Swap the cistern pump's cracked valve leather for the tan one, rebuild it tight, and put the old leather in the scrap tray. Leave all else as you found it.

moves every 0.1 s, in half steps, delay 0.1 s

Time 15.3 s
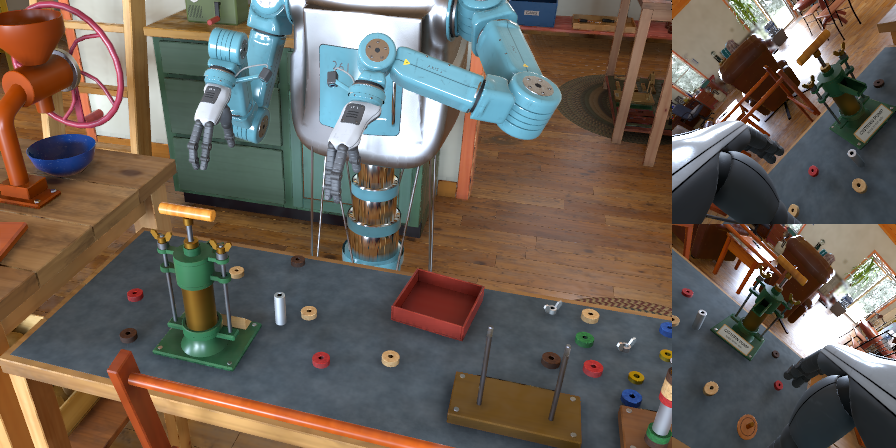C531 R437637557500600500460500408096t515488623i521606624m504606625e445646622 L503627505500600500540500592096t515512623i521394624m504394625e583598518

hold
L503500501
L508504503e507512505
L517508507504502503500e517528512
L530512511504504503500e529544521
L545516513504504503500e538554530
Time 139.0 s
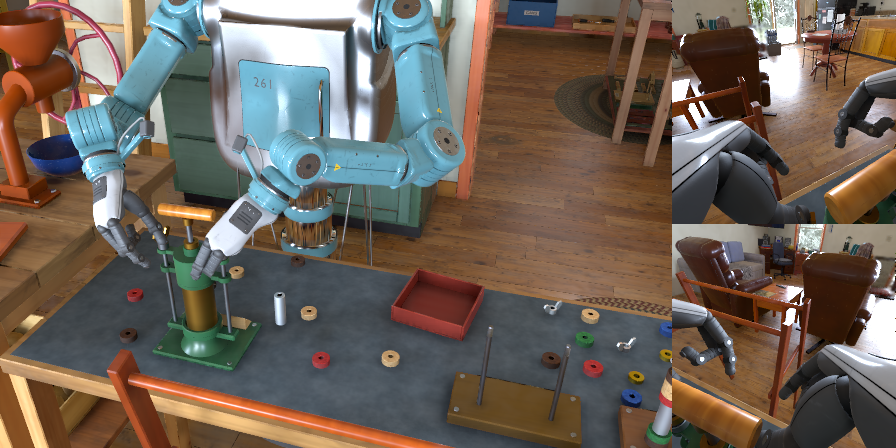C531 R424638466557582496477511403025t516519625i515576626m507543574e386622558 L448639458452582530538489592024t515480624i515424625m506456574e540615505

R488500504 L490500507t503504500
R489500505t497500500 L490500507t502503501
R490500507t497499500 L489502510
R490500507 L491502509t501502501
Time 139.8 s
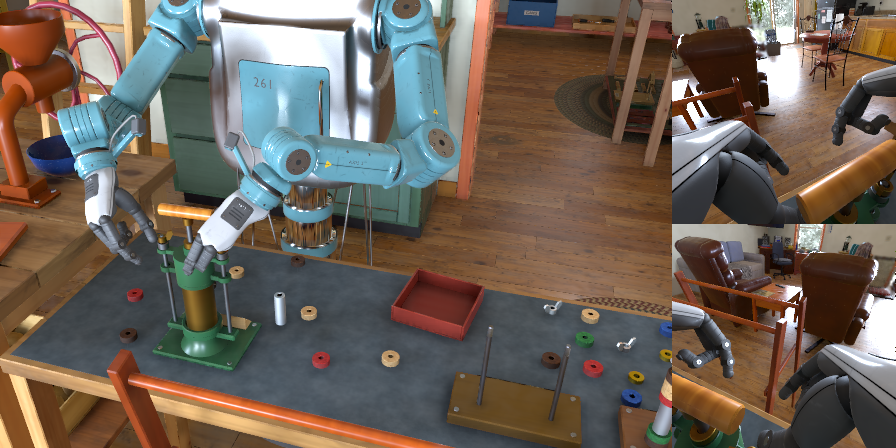C531 R420638468557582496477511403025t514520624i515576626m507543574e384622560 L444639461452582530538489592028t516483624i515424625m506456574e538616506

R496500509 L497500513t500501500
R498500510t499497501 L498500514
R498500510t499497501 L502502513t499502500
R500500509t499497501 L504502512
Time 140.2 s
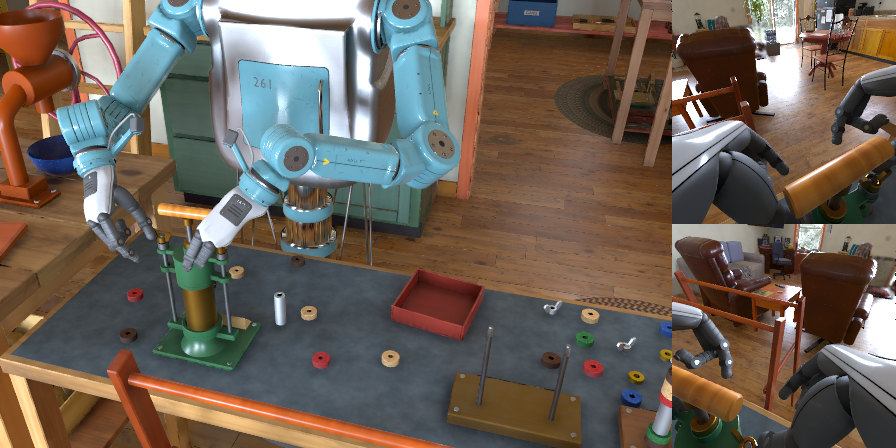C531 R419638470557582496477511403026t514519625i515576626m507543574e383623562 L444639464452582530538489592026t516482624i515424625m506456574e538617506

R501502511t500496500 L503502510
R503502510 L505500509t498503500
R503500510 L505500511
R505500509t501496500 L507500510
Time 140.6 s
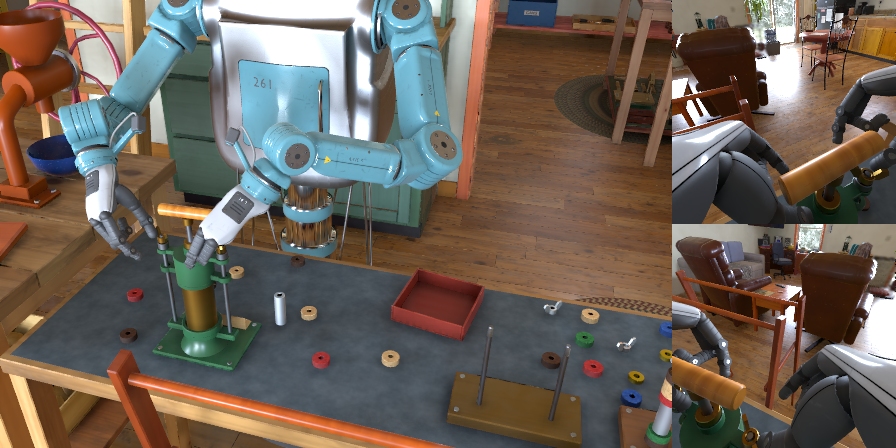C531 R419638472557582496477511403027t513518624i515576626m507543574e382624564 L444639466452582530538488592027t516482624i515424625m506456574e539617507

R505500509 L508500507
R506502508 L510500506
R506502508t502496500 L509500504t498502500e516498501
R508502507 L511498504
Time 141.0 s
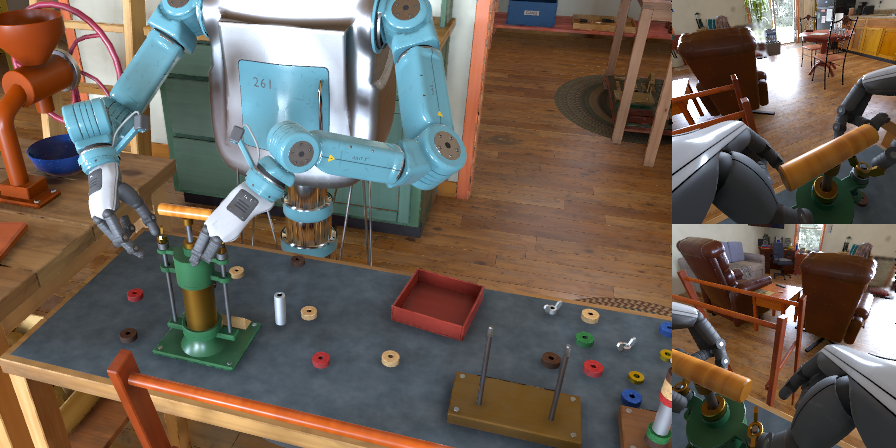C531 R420639474557582496477511403027t514517624i515576626m507543574e382625565 L446639467452582530537489592028t516483624i515424625m506456574e541618507

R509500504t502499500 L512498501t498501500
R509500504 L512500501t498500500
R511502504 L511500499t498499500
R511502504t502500501 L513498498
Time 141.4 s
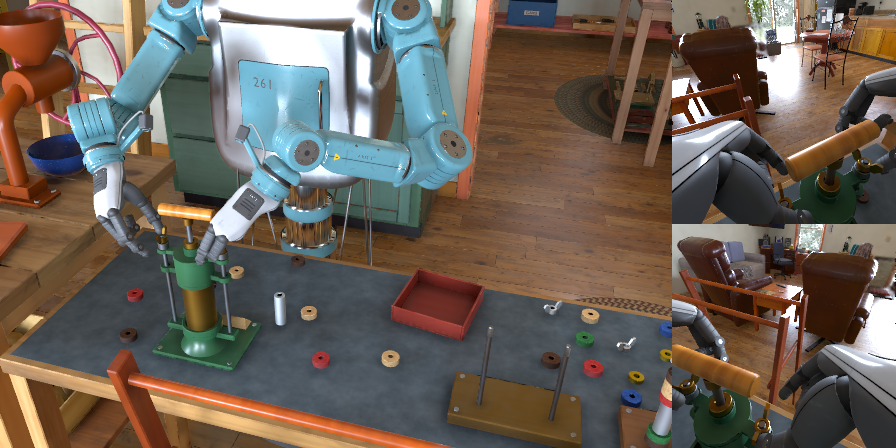C531 R422639475557582496477511403028t514517624i515576626m507543574e382626565 L448639468452582530537489592029t515484624i515424625m506456574e544618507

R512502501 L513498495t499498500
R512502501 L513500495
R511502499 L511500495
R513502498 L510498493
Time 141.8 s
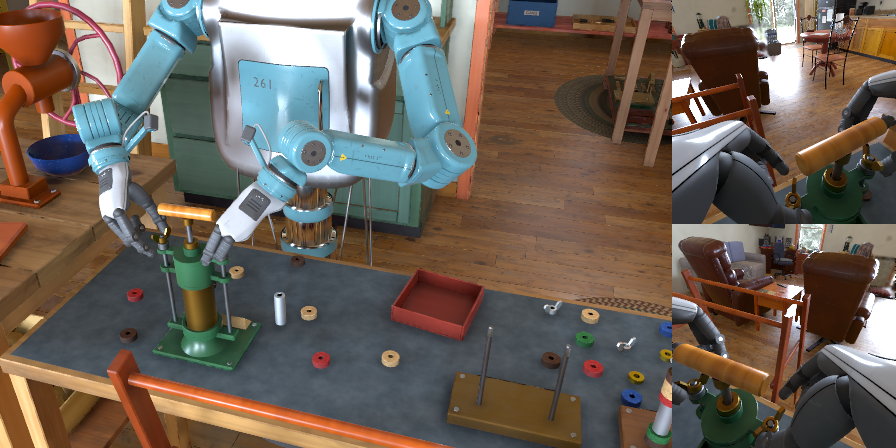C531 R424639475557582496478511403027t515517625i515576626m507543574e383626565 L451639467452582530537489592028t515483625i515424625m506456574e546617508

R512500496t502500500 L509498491t499499500
R512500494 L511498490t499498500
R514502493 L510498488
R513502491 L509500487
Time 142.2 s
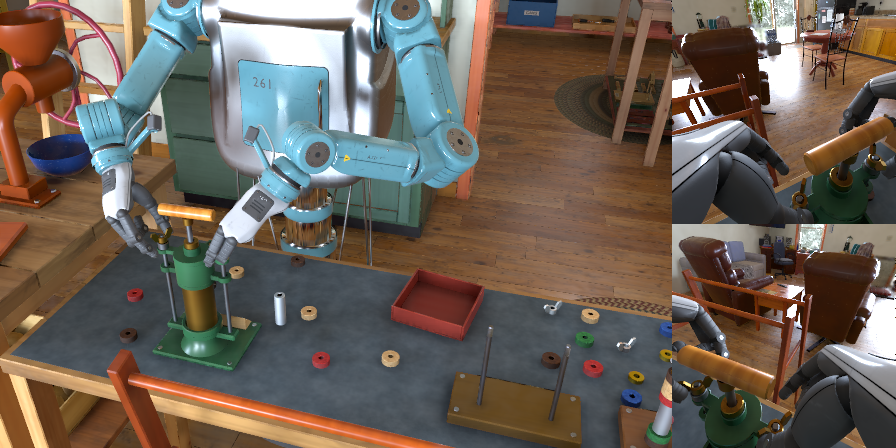C531 R425639474557582496478511403028t513516625i515576626m507543574e384626564 L452639466452582530538489592028t516484625i515424625m506456574e547617508

R515502490t505501500 L511500486
R500500500500500500500t507502500 L501500502t497495499
Rt508503500
Rt508504500 Lt497494499
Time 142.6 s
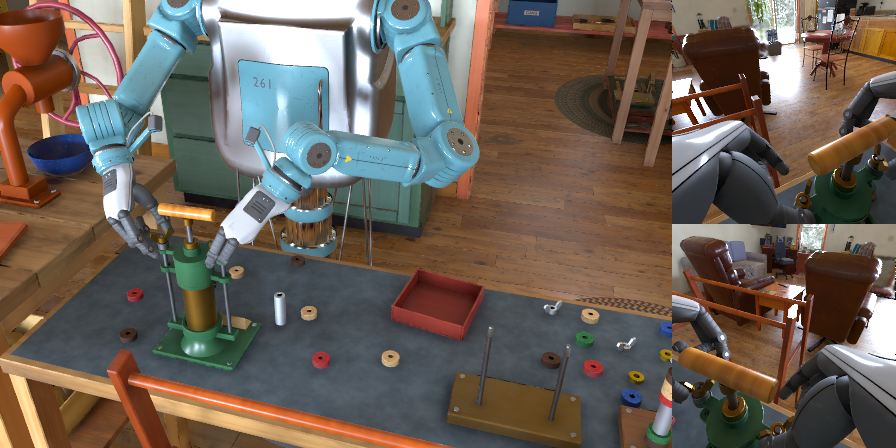C531 R425639474557582497478511403029t514516624i515576626m507543574e384626564 L452639466452582530537489592027t515483625i515424625m506456574e547617508

hold
R504500498
Rt506504500 Lt498497499
L503500496
L504500494
L506498490
Rt506504499 L509498487t498497500
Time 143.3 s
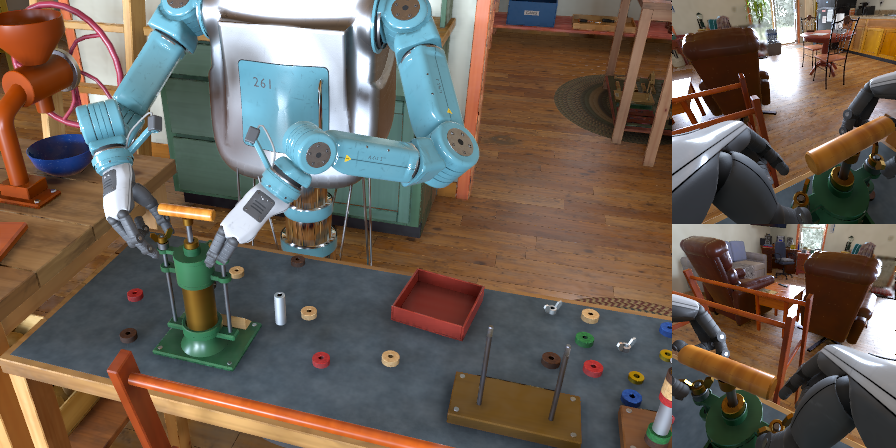C531 R425639474557582497478511403028t515517624i515576626m507543574e384626564 L452639466452582530538489592027t515482624i515424625m506456574e547617508

L510498484
L509498482
L508498480
Rt506504500 L508498480t496492499
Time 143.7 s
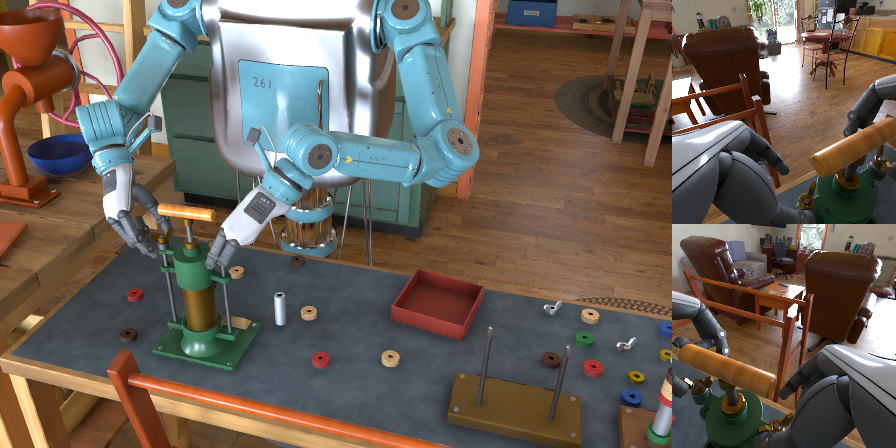C531 R425639475557582497478511403027t515518624i515576626m507543574e384626564 L453639464452582530538489592031t517486625i515424625m506456574e547617507

L507500479t495490499
L503500480t496489498
L502500481t496487498
R501502497500500500500 L502502499t496484498
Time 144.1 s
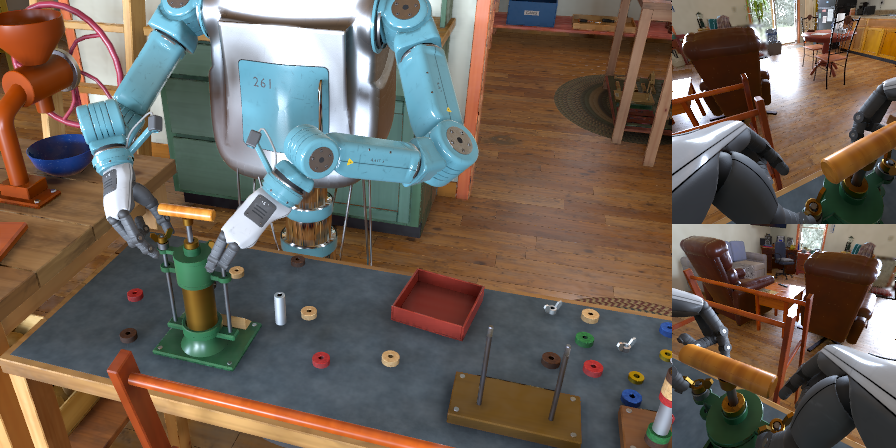C531 R425639475556582497478511403027t515518624i515576626m507543574e384626564 L453639462452582530538488592034t516490625i515424625m506456574e546616507

Lt496481498
Rt505503501 Lt496481498
Lt497483498
hold
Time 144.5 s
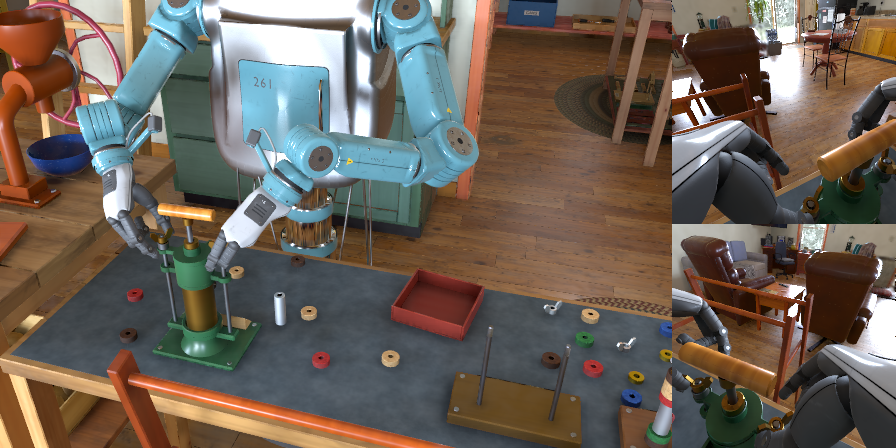C531 R425640475556583497478511403026t516518624i515576626m507543574e384626564 L453639463452582530537489592030t515486624i515424625m506456574e546617507

Rt504502500 Lt497483497
R500500496 L502500495t498482497
R488498499t503502500 L499496507
R485494505 L501496515t498482497
R495494512t501501499 L505496515
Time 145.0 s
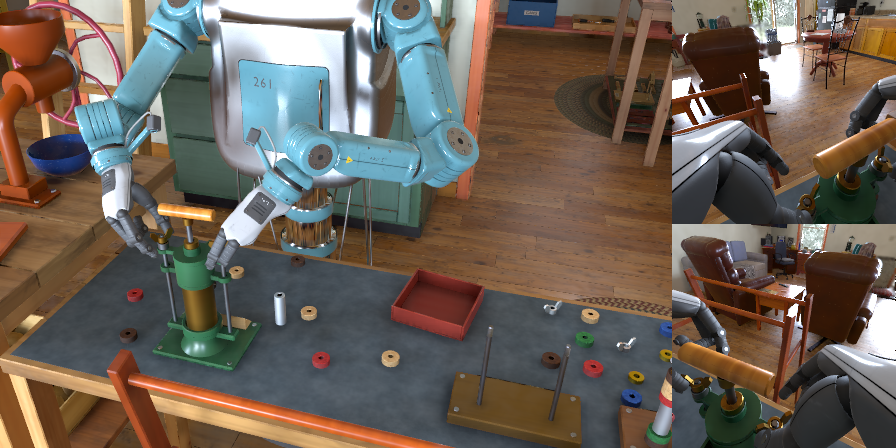C531 R424639475557582497479511403026t518519625i515576626m507543574e383626565 L453639465452582530537489592027t513482624i515424625m506456574e547617507

R505496513t498499499 L508496512t500489498
R505498509t497498500 L506496504t501493499
R503498501t497498500 Lt501497499
R504500494 L502498490t501500500
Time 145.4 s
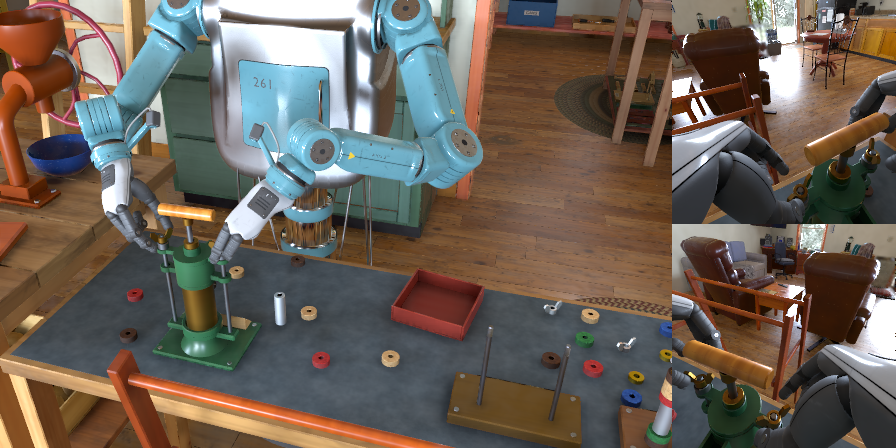C531 R424638477556582497478511403025t517519624i515576626m507543574e382627566 L454638468452582530537489592016t513472623i515424625m506456574e549618508

R507500487 L503498483t501502500
R512500483 L502498477t501503500
R512500480t499500500 L502498472t500502500
R513500478 L503496470t499499500
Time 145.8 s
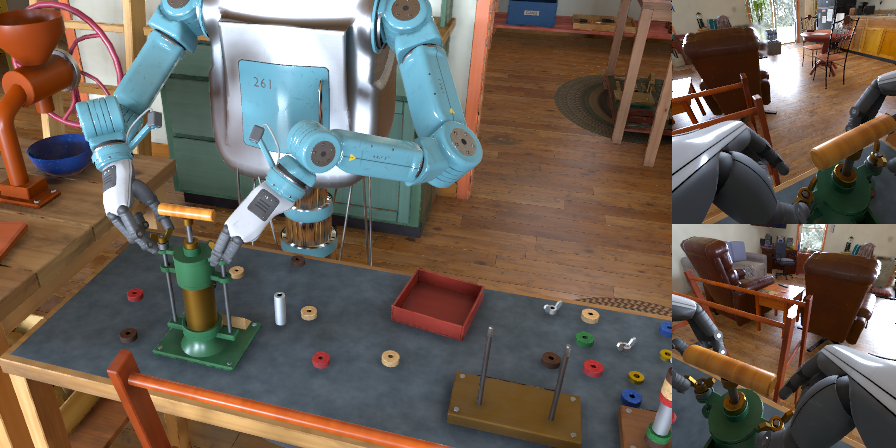C531 R425638475557582497478511403027t516518624i515576626m507543574e384626565 L454639465452582530538488592024t516479624i515424625m506456574e548617508

R513500478 L504496469
R516502478t504505500 L503498471t498493499
R515504481t506509500 L504498473t497488499
R513504482t508511500 L505498475t496484498
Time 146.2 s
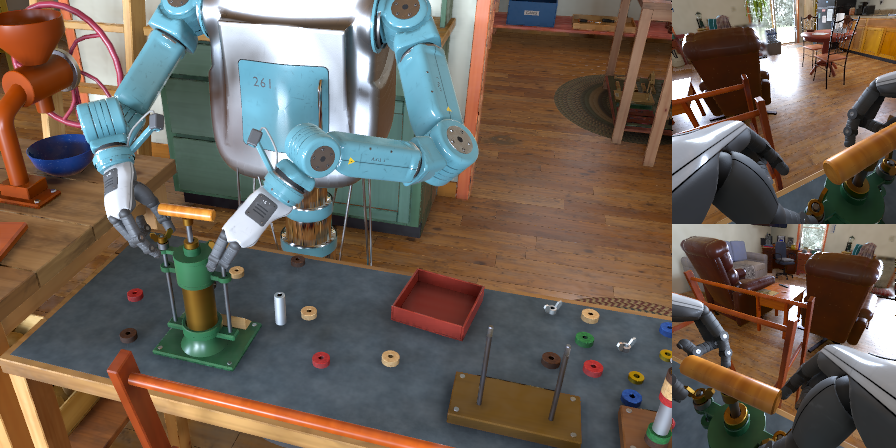C531 R427638472556583497479511403035t509509624i515576626m507543574e386624561 L453639462452582530538488592037t517493625i515424625m506456574e546616507

R512504485t510514500 L508496476t496480498
Rt511517500 L508496476t495476498
R512504487t513519500 Lt495473497
Rt514521499 L508496476t495470496
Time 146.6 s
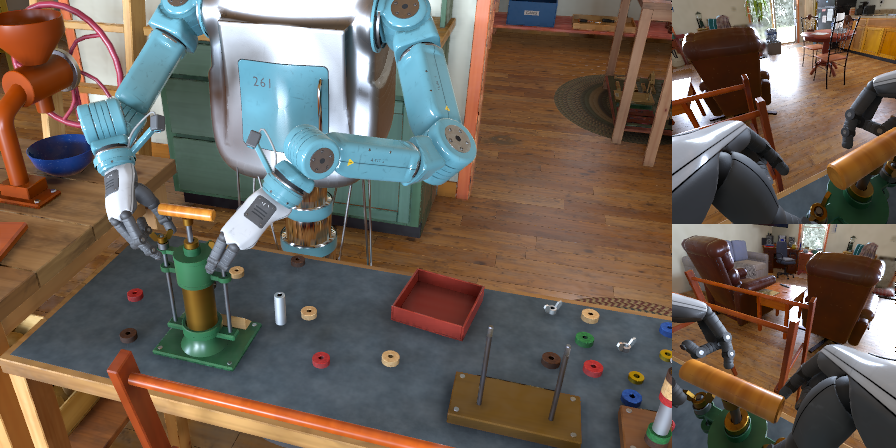C531 R427638471556583498479511403037t508507624i515576626m507543574e387624560 L453639461452582530538488592041t518496625i515424625m506456574e545616507

Rt515523499 Lt495467496
Rt516526498 Lt495465495
Rt517527497 Lt495462494
Rt518529497 Lt495460493
Rt518530496 Lt495459492
Rt519531495 Lt496457490
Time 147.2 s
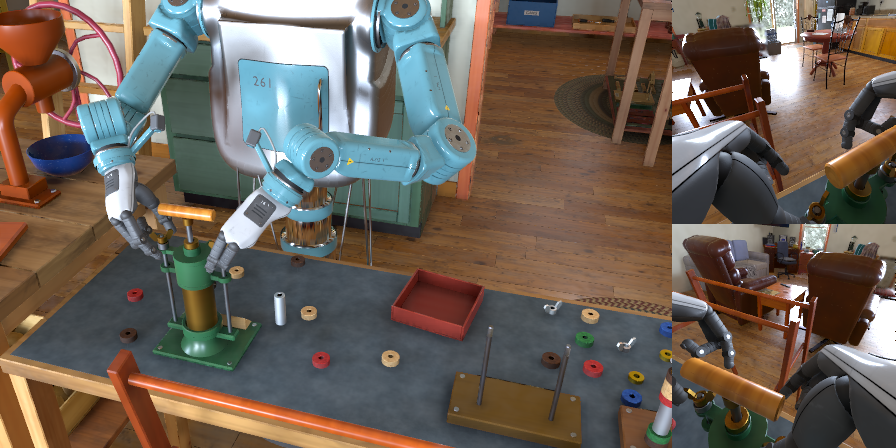C531 R427638471556583498479511403035t510509624i515576626m507543574e387624560 L453638462452582530538488592039t516494625i515424625m506456574e545616507

Rt519532494 Lt496456489
Rt520533494 Lt496455489
Rt520534493 Lt496456488
Rt520535493
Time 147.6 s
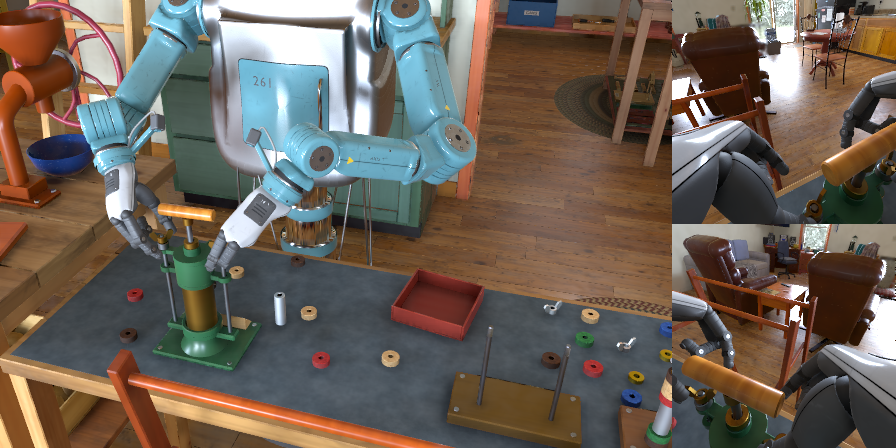C531 R427638472556583498480512403033t511511624i515576626m507543574e386624560 L453638462452582531538488592036t516491625i515424625m506456574e546616507

R513502482t521536492 L511498468t497456487
R509502487t521536491 L510498475
R504502494t521536491 L509498487t497457487
R496502504 L508498503t497461488
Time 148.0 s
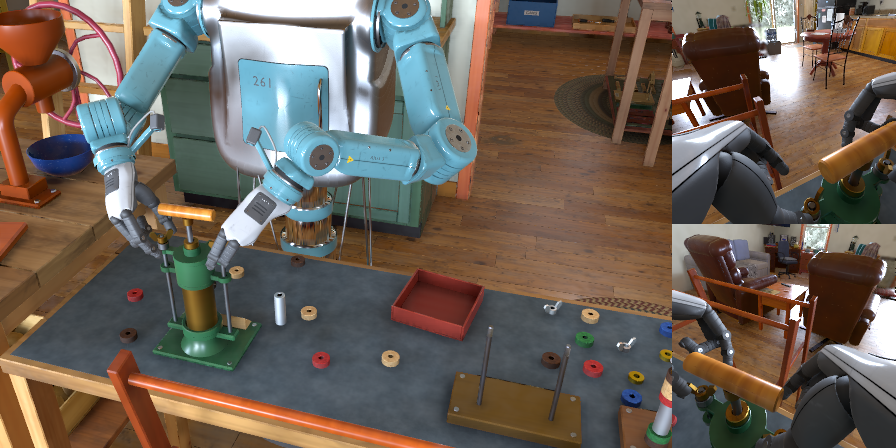C531 R427638473556583498480512403030t514515624i515576626m507543574e386624561 L453638463452582530538488592030t514485624i515424625m506456575e546616507

R492498511 L508498512t497464489
R488494513 L509494509t498470490
R485488510t510523492 L511488499t499477492
R484480504t507518493 L513482491t500483494
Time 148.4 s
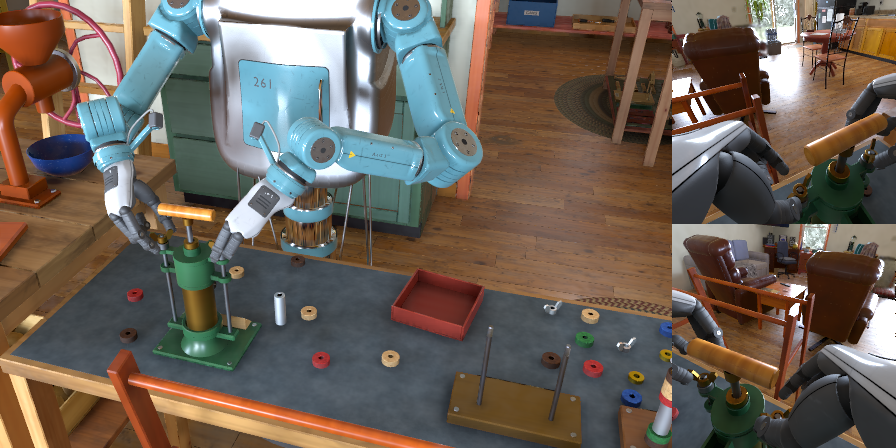C531 R425639477556583498479511403015t526530623i515576626m507543574e383626565 L454638468452582530538488592013t512468621i515424625m506456575e549618508

R486478498t505512495 L517476480t500487496
R487484496t496497501 L520472465t500491497
R481486494t487479506 L520474456t501492498
R470488486t485476506 L511488468t503513504
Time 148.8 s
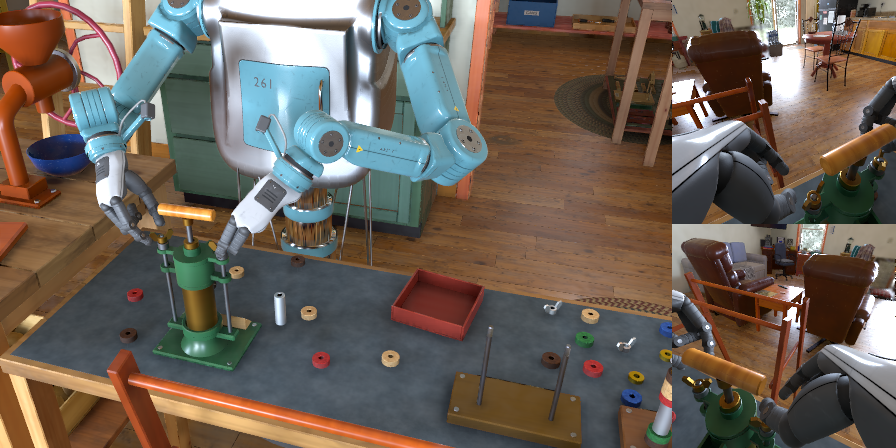C531 R422635477556583497478511403004t529541619i515576626m507543574e381625566 L457634464452582529537489592003t512459619i515424625m506456575e550616507

R464488482t489481504 L505494479t503521505
R471492483 L504496489t503520504
R483496488 Lt502513502
R491498496 Lt501506501
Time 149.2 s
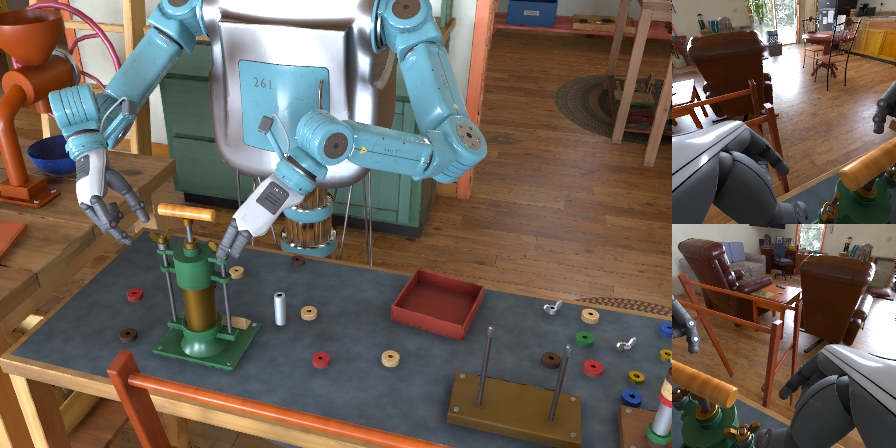C531 R415633474557582497478511403026t516519624i515576626m507543574e379622564 L458632460452582530538489592023t515478624i515424625m506456575e549614506

Rt499499500
hold
hold
R498498510500504500500 L508504512499498498500t500497500i500501500
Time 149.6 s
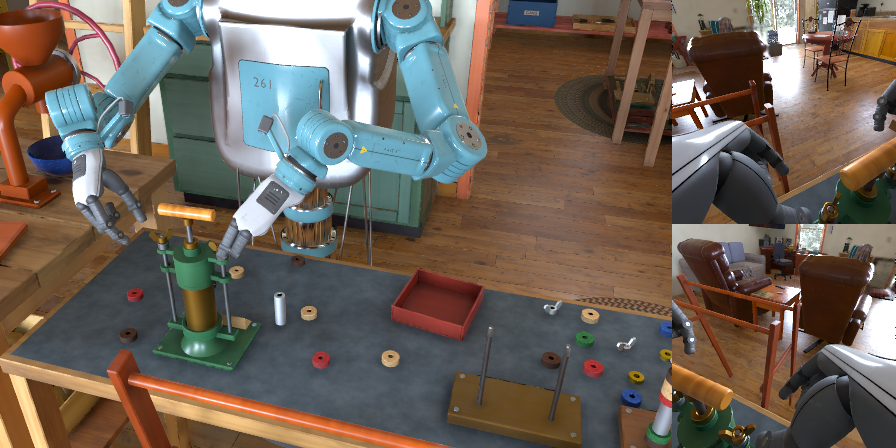C531 R415633474557582497478511403027t515518624i515576626m507543574e379622564 L458632460452582530538489592027t515482624i515424625m506456575e549614506

R492494524503508501500 L521506528496498496500t500494500i500507500
R485488546503512501500 L538508553490496494500i500510500
R480484562502516504500 L552510572487494491500t500495500i500504500e571508534
R473480576502522504500 L560516584485494488500t500496500i500504500
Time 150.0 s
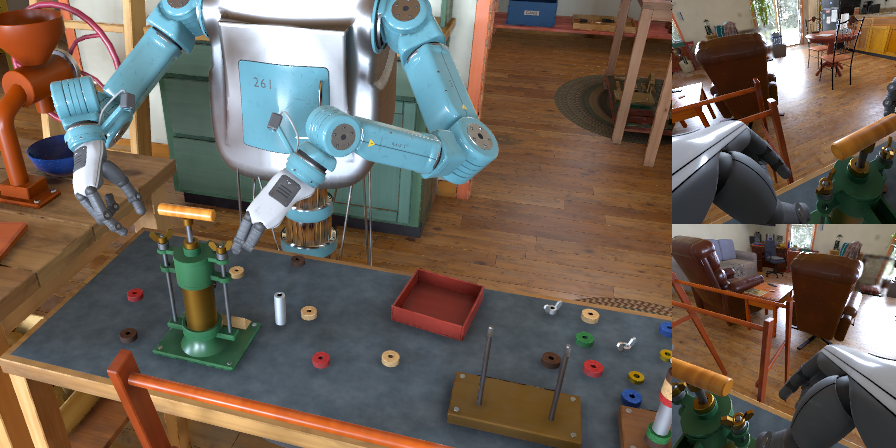C531 R412631482555583493470512405027t515518624i515576626m507543574e375624571 L466634469454586523534493594017t516476624i516432625m506456574e559616510

R470478582504524503500 L558520585485498488500t500501500i499500500
R471480580504522503500 L548532577487506487500t500497499i500505499m500500499
R477482570504520503500 L533544566488516486500t500499500i500501500m500501500
R483486551504514503500 L519558555491524487500t500497500i500502500
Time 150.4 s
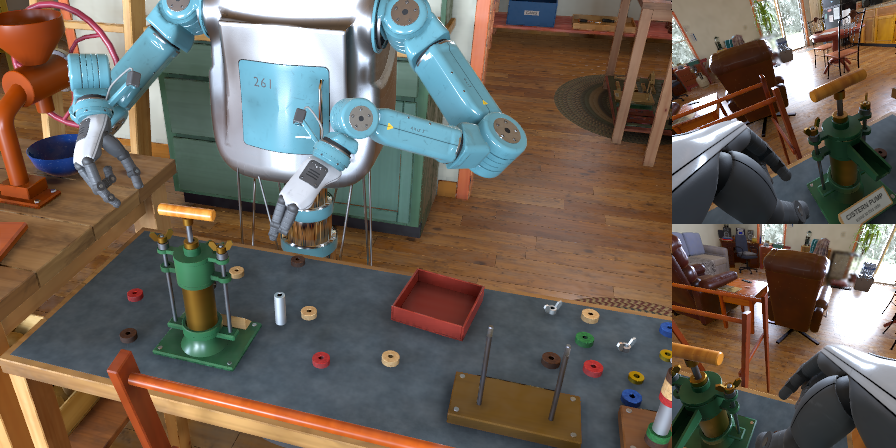C531 R407627497552584486456512411027t515518624i515576626m507543574e371625580 L476639483462591515535500594015t516475624i515433625m506456574e570617517

R488492533504510503500 L510566546491530487500t500494499i501505499m500500498
R495496516 L506568542491534487500t500499500i500501500m500499500
R498498505 L504568543493536486500t500498500i500502500
L504570543493534486500t499502501i499497501m500500501
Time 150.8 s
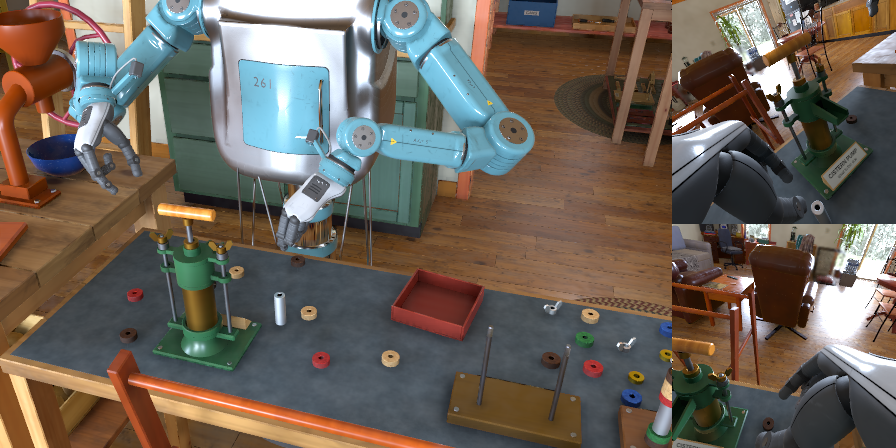C531 R405625503550585484450513414027t515518624i515576626m507543574e368625585 L478653493474595515555502584010t516471624i516436625m506456573e575618522

L502570544491532487500
L491560540492528488500
L477550539495524491500
L455536531497516495500
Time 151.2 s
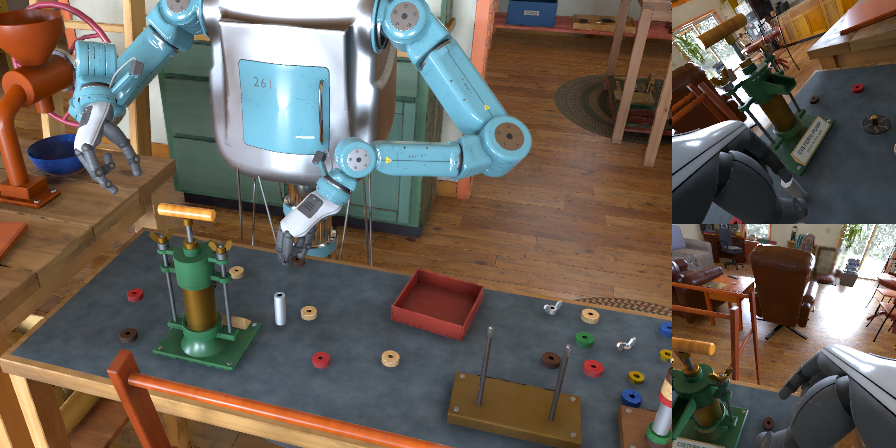C531 R405625503550585484450513414027t515518624i515576626m507543574e368625585 L478666502486598514572501569012t515473625i515434625m506456574e575621525

L438524527498508496500e441536490
L425516524e429538489
L420514524e423536494
L420512524e421534499
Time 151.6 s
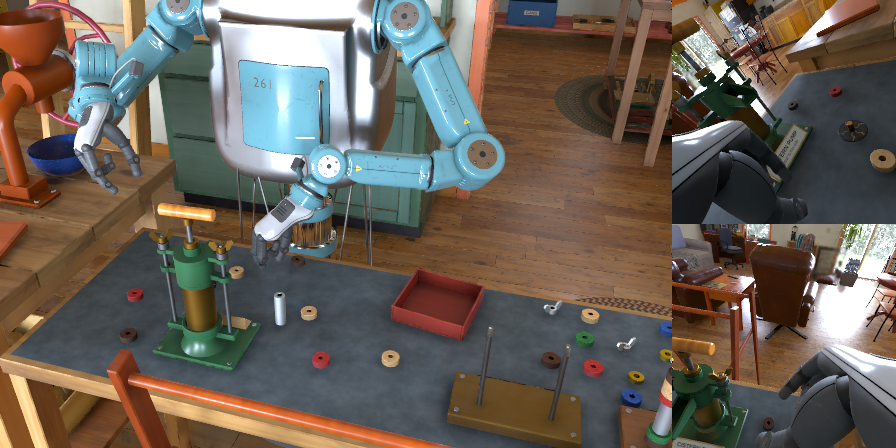C531 R405625503550585484450513414027t515518624i515576626m507543574e368625585 L463672509489598513576500565012t515473625i515434625m506456574e560630524

L420512524e420530502
L420512524e421526504
L420512524e422522506
L424512523
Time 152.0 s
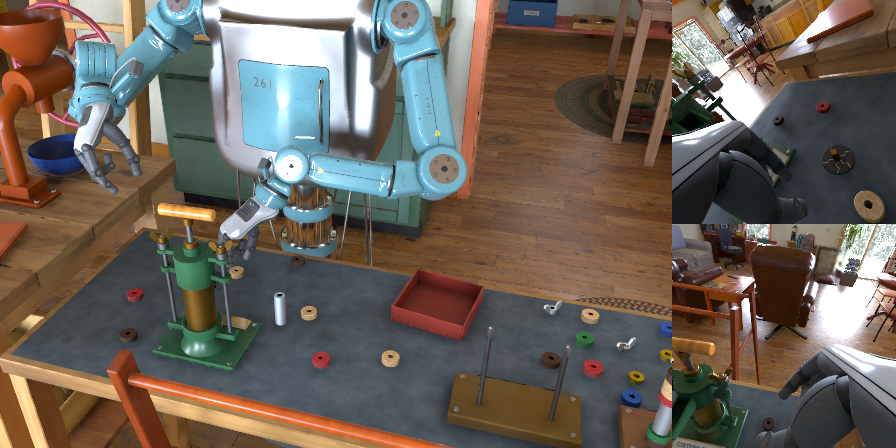C531 R405625503550585484450513414027t515518624i515576626m507543574e368625585 L448674514489598513576500565012t515473625i515434625m506456574e547634524

L429510520
L446508516
L465506511
L485502505
